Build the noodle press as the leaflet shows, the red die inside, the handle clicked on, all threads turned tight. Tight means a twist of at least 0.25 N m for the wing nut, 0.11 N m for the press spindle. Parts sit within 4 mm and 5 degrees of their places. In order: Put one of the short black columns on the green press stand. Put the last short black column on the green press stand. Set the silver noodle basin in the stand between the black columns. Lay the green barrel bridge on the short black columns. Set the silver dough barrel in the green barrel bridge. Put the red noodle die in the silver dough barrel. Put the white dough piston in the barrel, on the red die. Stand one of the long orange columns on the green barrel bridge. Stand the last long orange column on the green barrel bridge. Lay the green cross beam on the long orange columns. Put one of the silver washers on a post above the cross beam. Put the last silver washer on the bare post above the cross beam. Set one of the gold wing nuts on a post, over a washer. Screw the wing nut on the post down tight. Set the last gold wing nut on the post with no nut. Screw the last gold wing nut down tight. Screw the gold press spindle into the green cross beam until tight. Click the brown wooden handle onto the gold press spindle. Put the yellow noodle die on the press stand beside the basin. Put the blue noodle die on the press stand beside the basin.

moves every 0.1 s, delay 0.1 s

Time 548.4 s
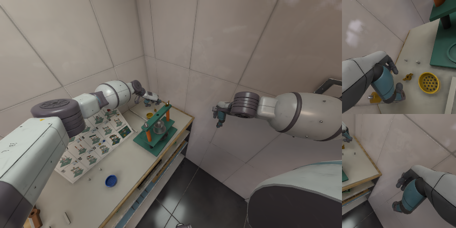C545 R568624360500600501518499598049t521523653i534592654m510592655e664556276 L466661434493596526404501473019t524469633i525414635m509445593e407572317 E485546

hold
hold
L504506499
L508512496500502500500
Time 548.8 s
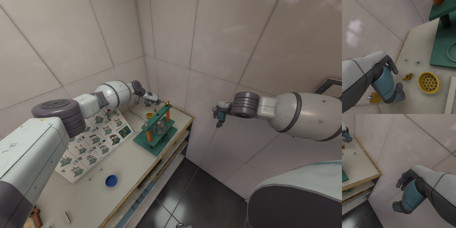C545 R568624360500600501518499598049t521523653i534592654m510592655e665556276 L466661434493596526404500473019t524469633i525414635m509445593e407572317 E485546

L510519494
L509521496500502501500
L506520499
L504519500500501500500
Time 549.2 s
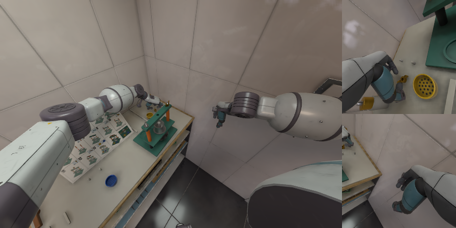C545 R568624360500600501518499598049t521523653i534592654m510592655e665556276 L470670433493596526403500476019t524469633i525414635m509445593e411578317 E485546

L500515503
L500513503
L499508502
hold
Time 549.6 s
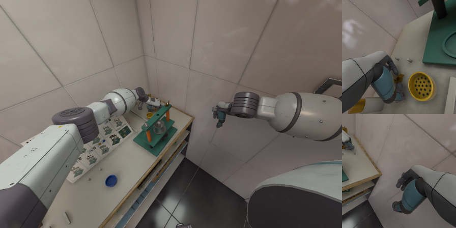C545 R568624360500600501518499598049t521523653i534592654m510592655e664556276 L470674434494596526403500476019t524469633i525414634m509445593e415582317 E485546

Li500500501
L500502500
hold
Lt500499500
Lt500496500i500503501
Lt500495500i500504501
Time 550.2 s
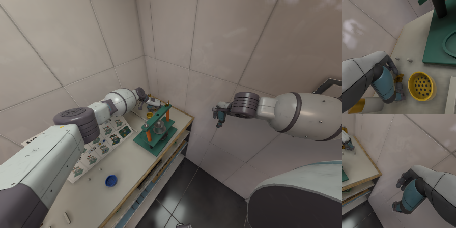C545 R568624360500600501518499598049t521523653i534592654m510592655e664556277 L470674434494596526403501476017t524468633i525415635m509445593e416582317 E485546

Li500504501
Li500505500
Li501505500
Lt500499500i501505500
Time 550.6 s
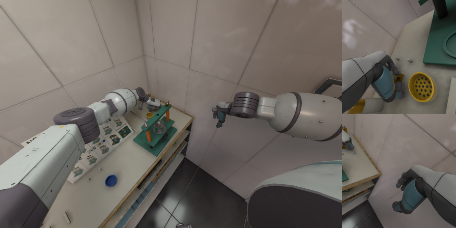C545 R568624360500600501518499598049t521523653i534592654m510592655e664556277 L470674434494596526403501476011t524464634i526419635m509445593e415582317 E485546

Lt500498500i500505501
Lt500497500i500504501
Li500505501
Lt500502499i500501499
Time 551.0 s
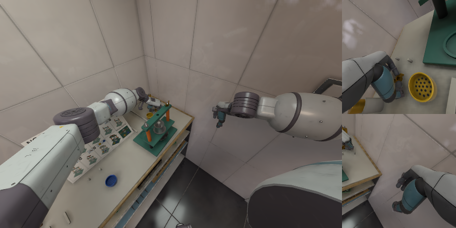C545 R568624360500600501518499598049t521523653i534592654m510592655e664556277 L470674434494596526403501476008t524462634i526422636m509445593e415582317 E485546

Lt501499498i501504498m500500498
Lt501495497i501506497m500501496
Lt501492497i501507497
Li501506498m500500496
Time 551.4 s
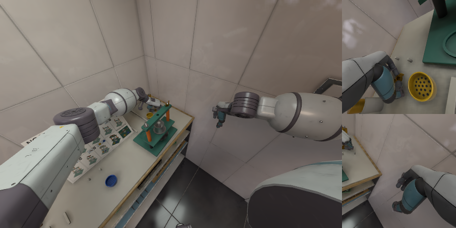C545 R568624360500600501518499598049t521523653i534592654m510592655e665556276 L470675434494596526403500476006t525462632i527424634m509446590e416582317 E485546

L499498500t500493498i501507498m500500496
L499494500m500500496
L500490500m500500496e492490501
L501488500t500496499i500504499m500500496e492489501
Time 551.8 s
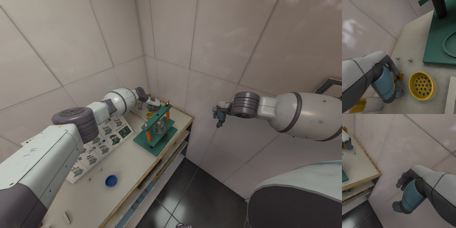C545 R568624360500600501518499598049t521523653i534592654m510592655e665556276 L470673433494596526403500476006t524461633i527425635m509446585e414580317 E485546

L500489500t500498499i500503499m500500496e494491501
L500491499m500500497e495494500
L500494500m500499498
hold
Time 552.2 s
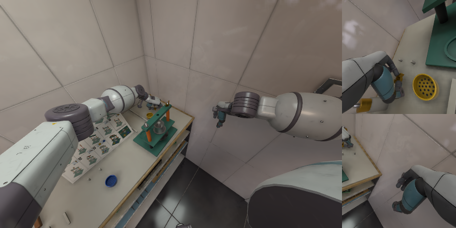C545 R568624360500600501518499598049t521523653i534592654m510592655e665556276 L470669433493596526403500476007t524462633i526424635m509445580e412577317 E485546

hold
hold
L499491493500501500500
L498482485500502499500
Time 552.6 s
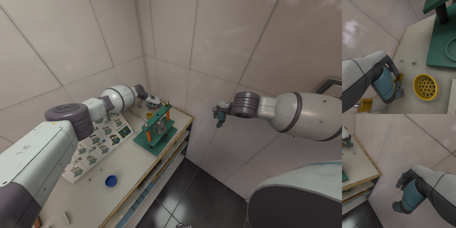C545 R568624360500600501518499598049t521523653i534592654m510592655e664556276 L470668432494596526403500476007t524462633i526424635m509445580e410576317 E485546

L495470475500504499500t501496499
L495464467499505498500i501504498m500499499e454473485
L494458463499505498500t501495499i501505498e452468483
L495457462498505498500t500494498i501506497e456469481
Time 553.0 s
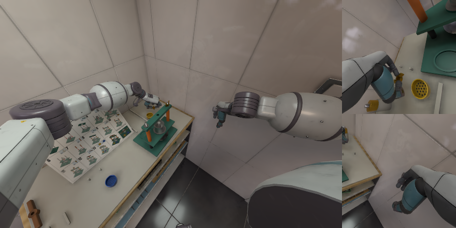C545 R568624360500600501518499598049t521523653i534592654m510592655e665556276 L468653421497596527402502482007t525462633i527424635m509444579e392565311 E485546

L495458461498505498500t500493498i501507497e460472480
L496457461498505498500t500493497e463472479
L495456461498505498500e465473478
L496458459498505498500t501492497i502508497e468475478
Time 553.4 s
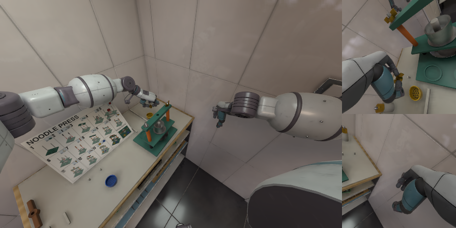C545 R568624360500600501518499598049t521523653i534592654m510592655e665556276 L466636405500596526401503488006t524461633i527425635m509444579e376554303 E485546

L497459458498505499500e470476477
L498459458499505499500e473475476
L499461457499505499500e475477476
L500464455499505500500e476478476
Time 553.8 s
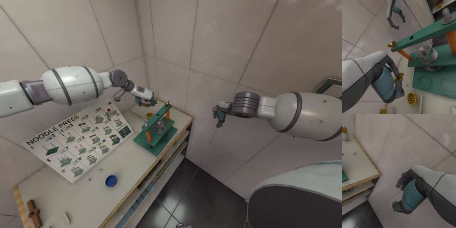C545 R568624360500600501518499598049t521523653i534592654m510592655e665556276 L465620388503596526400504495006t524461633i528425635m509444579e364543293 E485546

L502467452499505500500e477480476
L504470450499505500500e479480475
L505473448499504500500e481481475
L507477447499504501500e483483476
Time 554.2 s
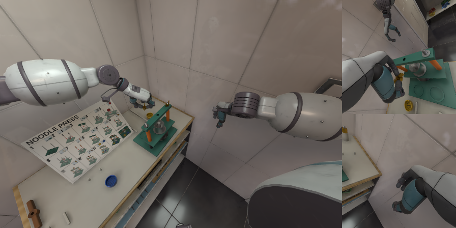C545 R568624360500600501518499598049t521523653i534592654m510592655e665556276 L466607368503596526400503501006t524461633i528425635m509444579e356535283 E485546

L508484447499505501500e484487477
L508488450500505501500e487489479
L506493460500503501500
L504497471499502501500
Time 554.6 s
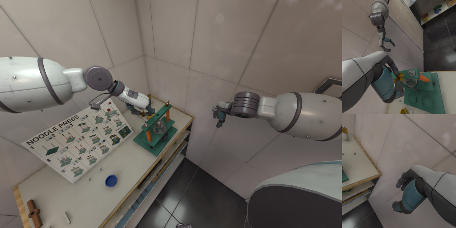C545 R568624360500600501518499598049t521523653i534592654m510592655e665556277 L468602348503596527400501507006t524461633i528425635m509444579e350530275 E485546

L502499485
Lt501495498i500506497m500500499
Lt501497499i500504498
Lm500501500
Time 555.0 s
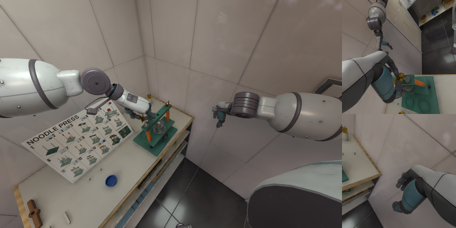C545 R568624360500600501518499598049t521523653i534592654m510592655e665556276 L469602344503596526400501508007t525462633i527425635m509444578e349530273 E485546

hold
Lm500500501
L500501500
L502503499498500498500
L505506499496500496500
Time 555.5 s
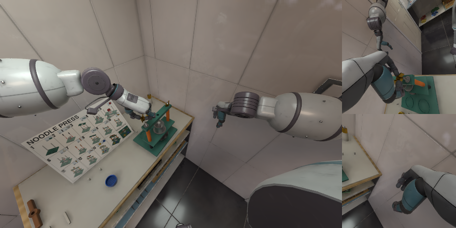C545 R568624360500600501518499598049t521523653i534592654m510592655e664556277 L469602344504597525400502508007t525462633i527425635m509444579e349531273 E485546

L505508499495500495500
L504509500496500496500
L502509500
L502508499
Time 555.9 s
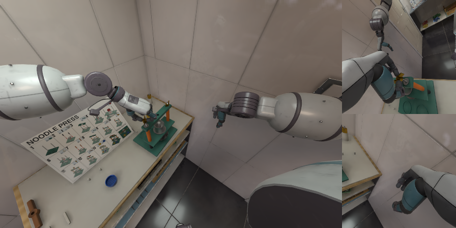C545 R568624360500600501518499598049t521523653i534592654m510592655e665556276 L471606344509598520401507508007t525462633i527425635m509444579e349535274 E485546

L501507499e500501501
L500506499e500500501
L499505500
L500502500
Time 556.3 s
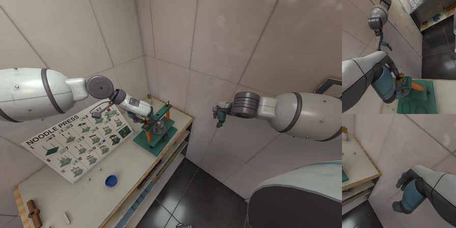C545 R568624360500600501518499598049t521523653i534592654m510592655e665556276 L471608343509598520401507508007t525462633i527425635m509444579e349535274 E485546

hold
hold
hold
hold
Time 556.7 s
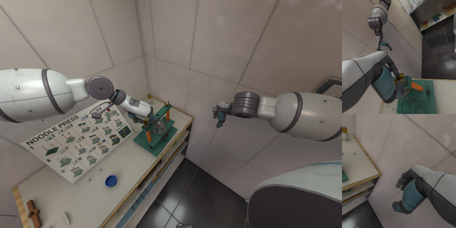C545 R568624360500600501518499598049t521523653i534592654m510592655e665556276 L471608343509598520401507508007t525462633i527425635m509444579e350535274 E485546

hold
hold
hold
L501503499
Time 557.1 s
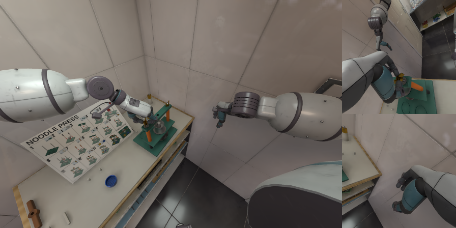C545 R568624360500600501518499598049t521523653i534592654m510592655e665556276 L471608343509598520401507508007t525462633i527425635m509444579e350535274 E485546

L501506499
L501508499
L500507500t500496499
Lt500495499i501505498
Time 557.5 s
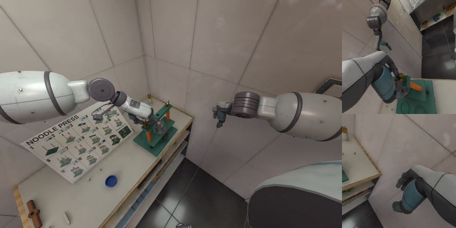C545 R568624360500600501518499598049t521523653i534592654m510592655e665556276 L472611343509598520401507508007t525462633i527425635m509444579e350537275 E485546

Lt500496499
Li500504498
hold
Lt500497499i500503498
L500501500t500499500i500501500
Lt500501500i501500500
Li500499500
Lt500501500
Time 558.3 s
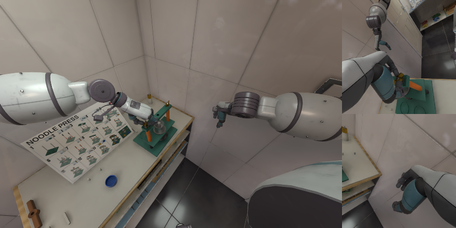C545 R568624360500600501518499598049t521523653i534592654m510592655e665556276 L471611343509598520401507508009t524463633i527424635m509444579e350537275 E485546

L500500500t500501500i500499500
L501498500t501503500i500497500
L502493499498500501500t500507500i499491500m500501504
L503489499497500502500t500509500i498489500m500501508e504489505
L504487499496500502500t499510500i498489500m500502509e506487507
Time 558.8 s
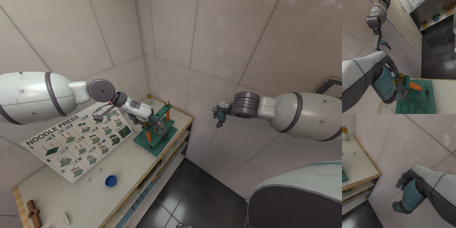C545 R569624360500600501518499598049t521523653i534592654m510592655e665556276 L472609343508598519401507507017t525468633i526418635m509445582e351535276 E485546

L504487499495500503500t498510506i498490503m500500507
L506491498493500504500t497510512i497490509m500500505
L507493497492500505500t497510515i497490513m500500504
L507497497491500505500t499507513i498491513
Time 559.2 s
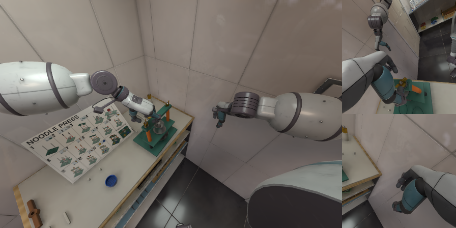C545 R568624360500600501518499598049t521523653i534592654m510592655e665556276 L474605342503599511400502507037t522482642i523404642m509446591e354531281 E485546

L507500497491500505500t500504507i499495508m500500501
L505503498494499504500
L504505501497499502500t500501500
L504504510499496501500t499500500
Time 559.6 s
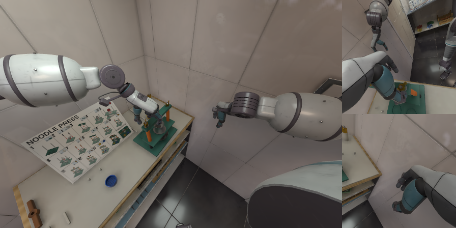C545 R568624360500600501518499598049t521523653i534592654m510592655e664556276 L476606340497600501400497507045t522487652i521397653m509446593e358529285 E485546

L507502520499492500500t500501500e510495511
L514500522500489500500
L520500517501489500500
L523501506501490500500
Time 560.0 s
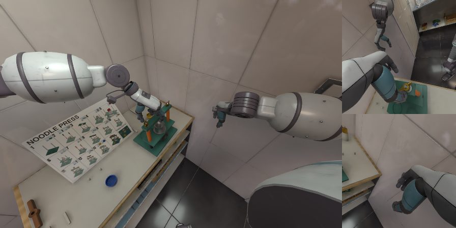C545 R568624360500600501518499598049t521523653i534592654m510592655e665556276 L480606347496600499400496495048t522489652i521397653m509446593e363527291 E485546

L522500497501490500500t496497500
L516500488501489499500t496495500e505482501
L509499482501489499500t498494500
L498500479500489499500t501494500
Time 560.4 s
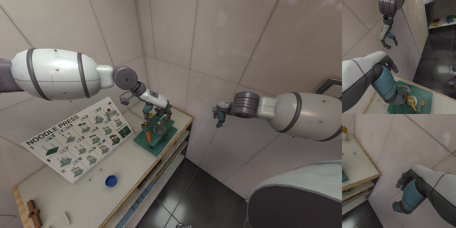C545 R568624360500600501518499598049t521523653i534592654m510592655e664556276 L487607346497600499402496481047t516489652i521397653m509446593e366520292 E485546

L489500481500489500500t503496500
L479500489500489500500t504499500
L474500497500489500500t504502500e483493479
L473501508500489500500t503505500e486495482
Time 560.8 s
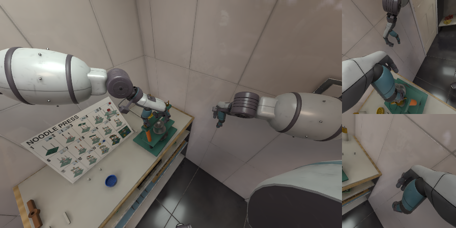C545 R568624360500600501518499598049t521523653i534592654m510592655e664556277 L482607340497600499406496466038t518480651i521397653m509446593e360517285 E485546

L477501517500489500500t501508500e492497489
L485500525500489500500t499508500e499497498
L494502528500489500500t496507500e506497507
L506501527501489500500t495504500
